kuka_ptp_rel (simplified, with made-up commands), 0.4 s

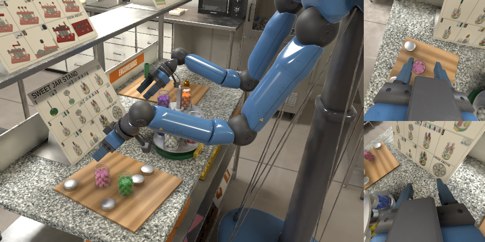R joints 0 12 101 28 -70 -34, 639 -118 1004, 63 44 -64, 57 -82 0, 62. L joints 16 22 88 20 -76 -30, 682 316 991, 62 -16 -77, -26 -97 0, 55. Torso joints 745. Base. Camera 359 1175 1623, 7 -87 -50, -99 -11 4

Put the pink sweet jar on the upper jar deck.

L: PTP_REL {A1 1.00, A2 0.67, A3 -4.58, A4 0.99, A5 3.33, A6 -2.35}
